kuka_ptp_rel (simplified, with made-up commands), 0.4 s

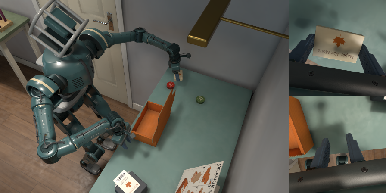R joints 84 47 -86 109 76 -84 58, 480 -179 933, 22 3 -98, 8 -100 -1, 32. L joints 56 60 -48 90 65 -93 44, 516 412 918, 19 8 -98, 38 -93 0, 84. Torso joints 376. Base. Camera 867 -659 2061, -31 55 -78, 89 46 -3

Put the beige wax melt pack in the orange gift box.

L: PTP_REL {A1 1.32, A2 -8.84, A3 -2.51, A4 6.72, A5 -3.98, A6 -4.12, A7 8.26}
L: GRIP(81.1)
